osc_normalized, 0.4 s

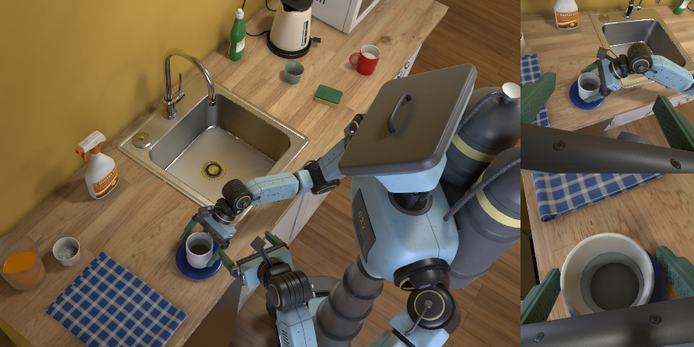R 480 -150 242, 59 41 -70, 58 -82 0, 105. L 384 9 564, 25 -78 -57, -95 -30 -2, 110. Camera 562 558 1733, -17 -53 -83, -98 17 10

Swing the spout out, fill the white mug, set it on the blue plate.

[-0.031, -0.024, 0.050, 0.000, 0.000, 0.000, -1.00, 0.000, 0.000, 0.000, 0.000, 0.000, 0.000, -1.00]
